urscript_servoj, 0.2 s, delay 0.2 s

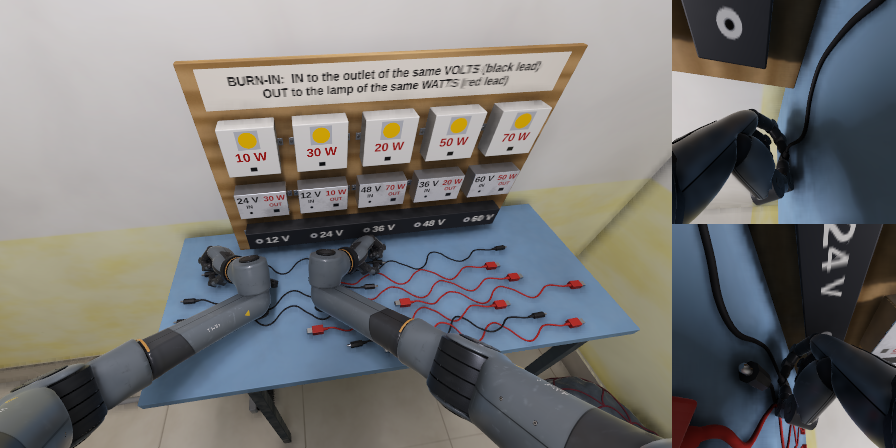R joints 40 -1 -59 42 -26 -83 65, 632 -101 6, 5 -70 -71, 97 -15 21, 1, tips 16 32 107, 25 56 109, 6 44 72, -13 40 64. L joints 24 35 -54 75 -19 -85 66, 577 356 6, -10 69 -71, -91 -35 -20, 1, tips 17 -34 106, 25 -58 109, 6 -44 70, -13 -40 62. Torso joints 765. Base. Camera 128 3 671, 70 2 -72, 3 -100 0
servoj([0.7024, -0.0087, -1.0243, 0.7243, -0.4608, -1.4478, 1.1330]) # right
rq_move(252) # right
set_thumb([0.016, 0.032, 0.107]) # right
set_index([0.025, 0.056, 0.109]) # right
set_middle([0.006, 0.044, 0.072]) # right
set_ring([-0.013, 0.040, 0.064]) # right
servoj([0.4225, 0.6136, -0.9422, 1.3047, -0.3238, -1.4887, 1.1451]) # left
rq_move(253) # left
set_thumb([0.017, -0.034, 0.106]) # left
set_index([0.025, -0.058, 0.109]) # left
set_middle([0.006, -0.044, 0.070]) # left
set_ring([-0.013, -0.040, 0.062]) # left
set_torso([0.765])
set_base([0.000, 0.000, 0.0000])

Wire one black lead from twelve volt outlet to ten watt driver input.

servoj([0.6829, 0.0289, -1.0022, 0.8348, -0.4719, -1.5014, 1.0787]) # right
rq_move(255) # right
set_thumb([0.018, 0.040, 0.105]) # right
set_index([0.024, 0.048, 0.104]) # right
set_middle([0.006, 0.044, 0.067]) # right
set_ring([-0.013, 0.040, 0.059]) # right
servoj([0.4135, 0.6412, -0.9170, 1.3794, -0.3164, -1.5273, 1.1045]) # left
rq_move(254) # left
set_thumb([0.018, -0.036, 0.106]) # left
set_index([0.025, -0.053, 0.107]) # left
set_middle([0.006, -0.044, 0.066]) # left
set_ring([-0.013, -0.040, 0.059]) # left
set_base([0.000, 0.000, 0.0002])
